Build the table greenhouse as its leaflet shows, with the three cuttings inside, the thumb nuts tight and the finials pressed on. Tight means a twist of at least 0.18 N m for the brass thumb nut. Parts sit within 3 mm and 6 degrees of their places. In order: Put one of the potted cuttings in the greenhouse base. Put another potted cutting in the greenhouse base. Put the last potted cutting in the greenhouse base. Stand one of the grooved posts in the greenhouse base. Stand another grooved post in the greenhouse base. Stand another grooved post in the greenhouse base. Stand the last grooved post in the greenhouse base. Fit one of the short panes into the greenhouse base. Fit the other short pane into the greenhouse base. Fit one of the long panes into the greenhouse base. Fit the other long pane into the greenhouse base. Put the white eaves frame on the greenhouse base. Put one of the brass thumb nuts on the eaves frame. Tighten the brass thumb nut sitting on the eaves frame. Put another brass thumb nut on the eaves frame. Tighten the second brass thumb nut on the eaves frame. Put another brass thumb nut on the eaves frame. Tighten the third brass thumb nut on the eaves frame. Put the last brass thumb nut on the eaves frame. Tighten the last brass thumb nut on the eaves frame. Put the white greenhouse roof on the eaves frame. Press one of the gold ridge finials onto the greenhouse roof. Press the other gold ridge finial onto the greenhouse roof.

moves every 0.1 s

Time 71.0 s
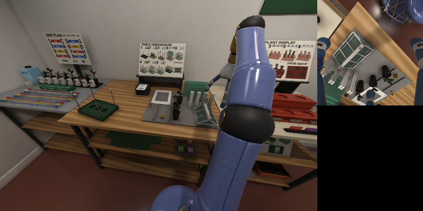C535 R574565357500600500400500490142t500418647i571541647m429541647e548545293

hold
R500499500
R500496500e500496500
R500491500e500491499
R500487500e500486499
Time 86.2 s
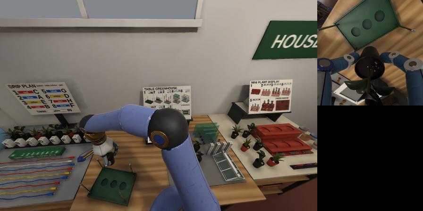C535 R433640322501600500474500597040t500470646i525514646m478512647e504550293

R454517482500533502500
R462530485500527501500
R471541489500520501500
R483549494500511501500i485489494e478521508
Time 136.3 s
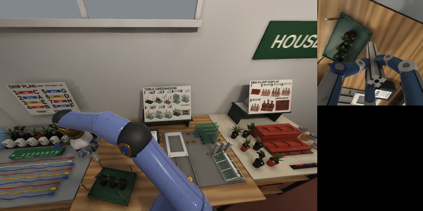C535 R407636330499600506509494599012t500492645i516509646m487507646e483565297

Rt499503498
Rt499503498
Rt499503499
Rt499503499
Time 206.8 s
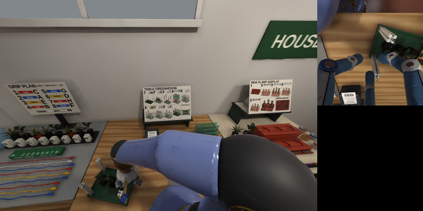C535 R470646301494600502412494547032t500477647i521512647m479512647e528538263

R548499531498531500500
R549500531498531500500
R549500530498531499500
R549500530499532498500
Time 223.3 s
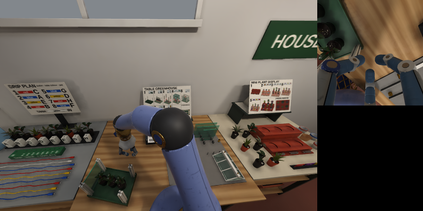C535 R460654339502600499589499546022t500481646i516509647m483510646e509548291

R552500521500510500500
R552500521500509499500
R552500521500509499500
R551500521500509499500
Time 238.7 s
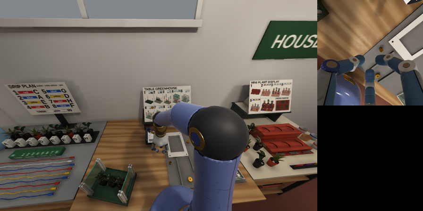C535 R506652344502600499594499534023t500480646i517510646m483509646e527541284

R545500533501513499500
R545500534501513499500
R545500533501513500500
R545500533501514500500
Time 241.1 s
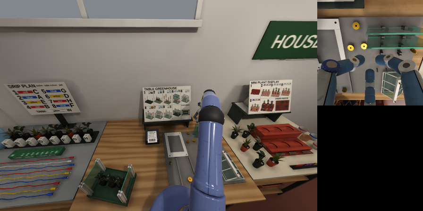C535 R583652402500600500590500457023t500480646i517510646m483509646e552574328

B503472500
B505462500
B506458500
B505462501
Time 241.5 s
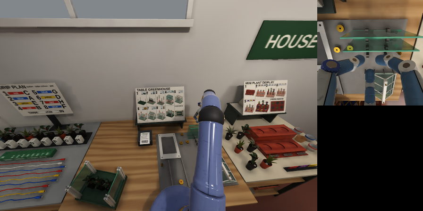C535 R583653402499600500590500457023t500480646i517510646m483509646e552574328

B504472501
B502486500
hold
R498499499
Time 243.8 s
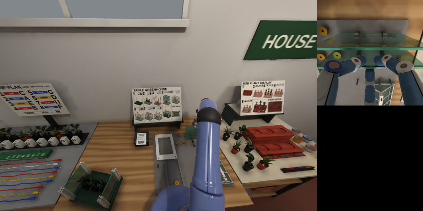C535 R582669401500600500591500458015t500484646i513508647m486508647e552577331

Rt500504500i496498500m504498500
Rt500504500i496498500m504498500
Rt500504500i495498500m504498500
Rt500504500i495497500m505498500
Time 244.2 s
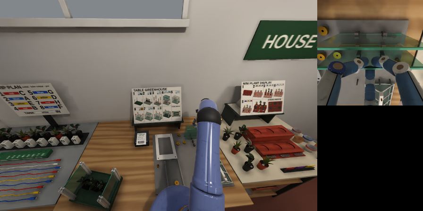C535 R582669401500600500591500458006t500489646i509505647m490506647e552577331

Rt500504500i495497500m501500500
Rt500505500i500500499
Rt500505500m500500499
Rt500501499i497499498m503498498
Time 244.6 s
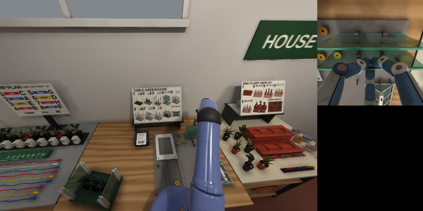C535 R582669401500600500591500458004t500492647i508505647m489507647e552577331

Rt500505497i490494496m510494495
Rt500509494i484491492m516491491
Rt500512493i482490489m519489489
Rm518490489
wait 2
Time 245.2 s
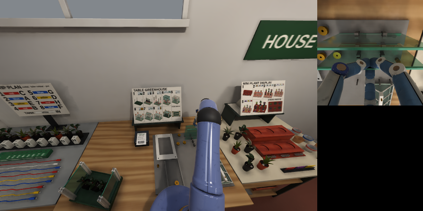C535 R582669401500600500591500458000t500493646i506502646m491505647e552577331

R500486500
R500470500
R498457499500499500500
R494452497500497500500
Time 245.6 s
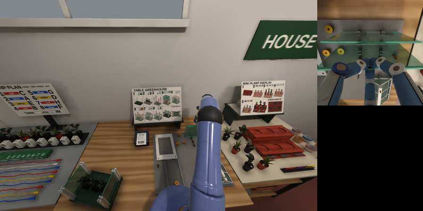C535 R582661401500600500591500458000t500493646i506502646m491505647e551573328

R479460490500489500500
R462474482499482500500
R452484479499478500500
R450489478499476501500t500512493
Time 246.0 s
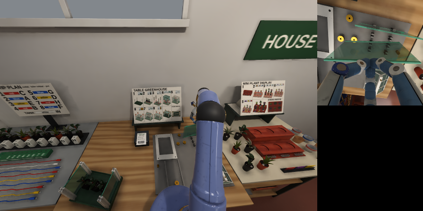C535 R568645394501600500598499481000t500493646i505503646m496503645e544561319

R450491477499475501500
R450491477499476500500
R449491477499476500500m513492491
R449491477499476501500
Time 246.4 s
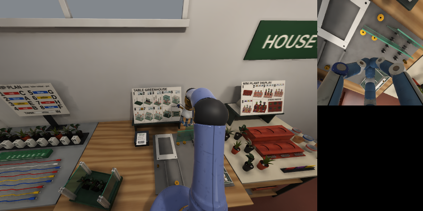C535 R546641384501600500599499517000t500493646i506502647m495503645e537552308

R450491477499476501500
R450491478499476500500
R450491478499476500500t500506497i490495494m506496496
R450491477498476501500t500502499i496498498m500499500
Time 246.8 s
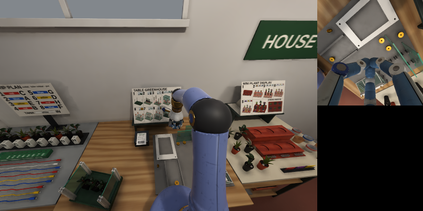C535 R525638374501600500586499551000t500493646i506502647m495503645e531546298

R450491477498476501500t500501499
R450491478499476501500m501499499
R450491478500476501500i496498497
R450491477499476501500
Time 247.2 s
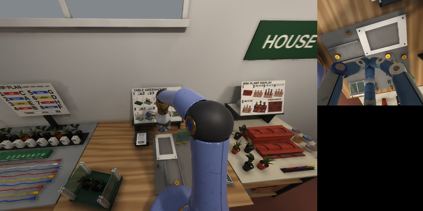C535 R503634364500600499562500578000t500491646i506503647m493503645e527544292

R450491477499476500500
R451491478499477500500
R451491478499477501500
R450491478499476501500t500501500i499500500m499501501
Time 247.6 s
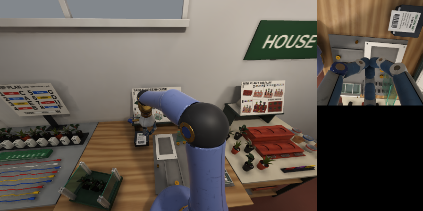C535 R482630354501600499531501595000t500491646i506503646m493503645e523543290

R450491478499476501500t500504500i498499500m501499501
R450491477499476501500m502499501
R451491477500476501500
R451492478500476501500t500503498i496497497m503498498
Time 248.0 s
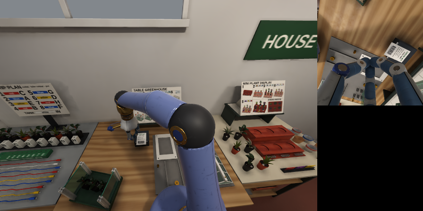C535 R460626345501600498495502600000t500492648i507504648m493504647e517545291

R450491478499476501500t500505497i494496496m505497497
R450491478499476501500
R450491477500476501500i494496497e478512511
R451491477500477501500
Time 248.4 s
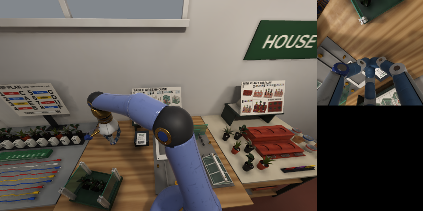C535 R438622335501600498459502591000t500492647i507503647m493504647e507550295

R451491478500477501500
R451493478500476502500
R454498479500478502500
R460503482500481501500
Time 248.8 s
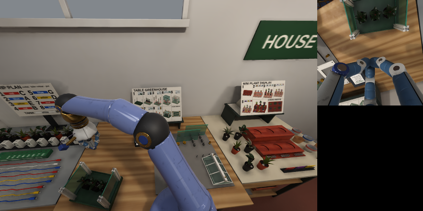C535 R418619325500600498431502572000t500492647i506503647m493504647e494558298

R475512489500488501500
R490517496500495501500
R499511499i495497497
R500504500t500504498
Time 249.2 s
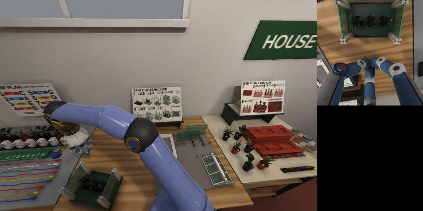C535 R411625322500600498423502564000t500492647i506503647m493504647e488562298

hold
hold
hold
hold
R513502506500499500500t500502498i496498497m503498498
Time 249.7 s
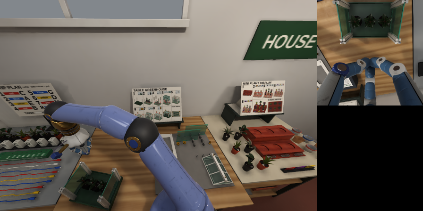C535 R411625322500600498423501564000t500492647i506503647m493504647e488562299

R527505513t500496499i503501499m498501499
R540506519500498500500t500490500i509505500m492504500
R547507522500497500500t500488500i511507500m490506500
R550509523500497499500t500491500
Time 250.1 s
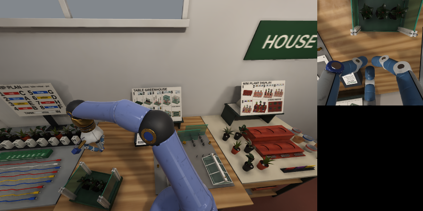C535 R426628330499600498421501561013t500484647i513507646m488506646e501555299

R551509524500497499500t500496500
R551509524i502501500
R551508524500498499500
R551508524500497499500t500501500i499500500
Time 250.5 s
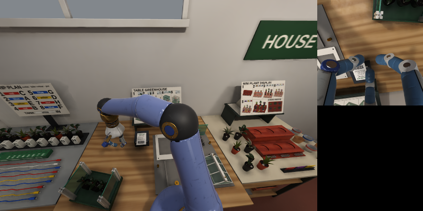C535 R448632340500600498419501559024t500480647i518510647m483509646e514549297

R550509524500497499500
R550509524500497499500
R550509524500497500500
R551509523500497500500
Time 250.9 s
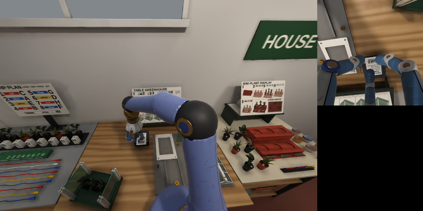C535 R467635349500600498417501555023t500481646i517510647m483510646e523546296

R551509523
R551509524501498499500
R550509524501497499500
R550509524500497499500
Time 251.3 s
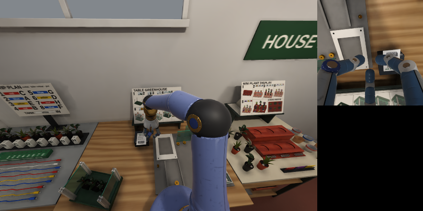C535 R492640361500600499414500551023t500481646i517510647m483510646e530545297

R551509524500497499500e518505510
R551509524e519506511
R551509523501498499500
R550509524501497499500
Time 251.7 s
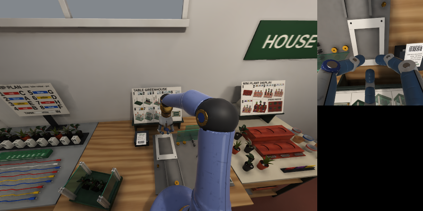C535 R514644371500600499412501548023t500481646i517510647m483510646e538548301

R550509524500497500500
R551509524500497500500
R551509523501497499500
R550509523501498499500
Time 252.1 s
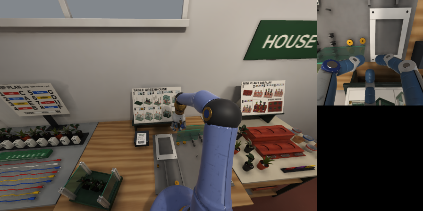C535 R536648382500600499410500544023t500481646i517510647m483510646e546553308

R550509524501498500500
R548509523501497500500
R543508520
R534506516501499499500
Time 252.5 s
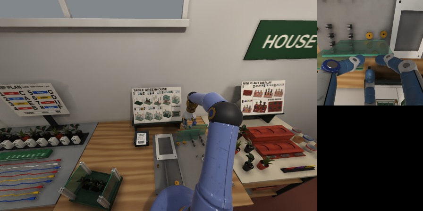C535 R556651391500600499409500541023t500481646i517510647m483510646e555560316

R524504511501499499500
R512502506
hold
hold
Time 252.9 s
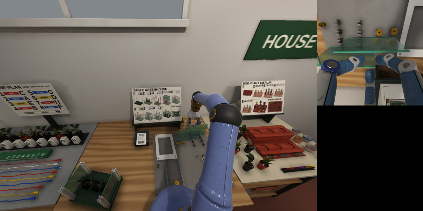C535 R563653395500600500408500540023t500481646i517510647m483510646e557564318

hold
R498511499500499500500
R496523498
R496528498
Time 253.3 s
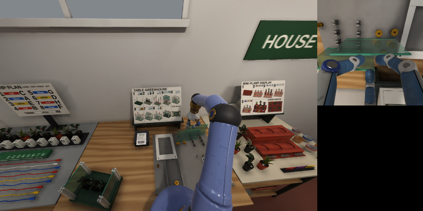C535 R562658394500600500408500539023t500481646i517510647m483510646e557565319

R498526499
R499523499
R500520500
R500512500
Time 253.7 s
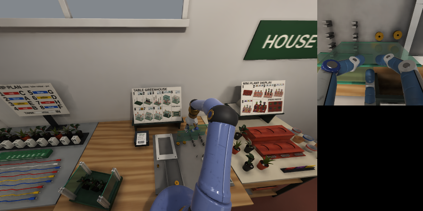C535 R561668394500600500408500539023t500481646i517510647m483510646e558568322

hold
hold
hold
Rt500505500i496497500m504498500
hold
